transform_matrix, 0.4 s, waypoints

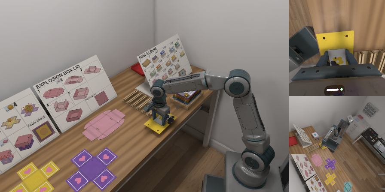R 554 -101 49, 0 0 -100, 90 -44 0, 55. Base. Camera 363 725 924, 24 -74 -63, -96 -27 -5
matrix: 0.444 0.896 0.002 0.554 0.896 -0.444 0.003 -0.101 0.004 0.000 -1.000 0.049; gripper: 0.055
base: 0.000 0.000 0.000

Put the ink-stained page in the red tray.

matrix: 0.444 0.896 0.003 0.554 0.896 -0.444 0.003 -0.101 0.004 0.001 -1.000 0.158; gripper: 0.050
